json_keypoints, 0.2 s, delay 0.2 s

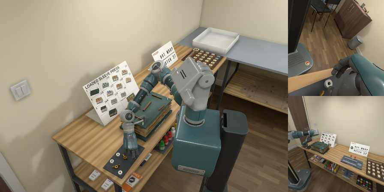R 337 -108 47, 0 0 -100, -44 90 0, 26, tips 15 26 125, 24 67 125, 6 67 125, -10 40 66, -21 39 59. Base. Camera 81 629 1062, 20 -76 -61, -97 -25 0
{"arm": {"points": [337.2, -108.3, 166.7, 346.8, -128.9, 46.6, 326.5, -87.5, 46.7], "thumb": [15.3, 26.2, 124.6], "index": [23.7, 67.3, 125.1], "middle": [6.4, 67.3, 124.8], "ring": [-10.1, 40.1, 65.9], "little": [-21.3, 39.3, 59.1]}, "base": [0.0, 0.0, 0.000]}

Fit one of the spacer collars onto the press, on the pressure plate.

{"arm": {"points": [338.7, -108.3, 159.0, 351.5, -126.6, 38.9, 324.3, -89.5, 39.1], "thumb": [15.4, 26.2, 124.6], "middle": [6.4, 67.4, 124.7], "ring": [-10.2, 40.0, 65.9], "little": [-21.6, 39.4, 58.4]}, "base": [0.1, 0.1, 0.000]}
